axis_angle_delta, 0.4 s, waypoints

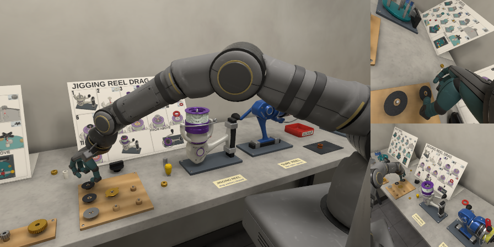R 408 537 34, 0 0 -100, 64 77 0, 25, tips 13 14 91, 13 65 92, 5 36 62. Base. Camera -198 400 390, 92 -22 -33, -23 -97 -1

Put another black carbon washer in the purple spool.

position: 0.1 -0.1 -1.9; gripper: 2.4; thumb: 0.0 0.0 0.0; index: 0.0 0.0 0.0; middle: 0.0 0.0 0.0
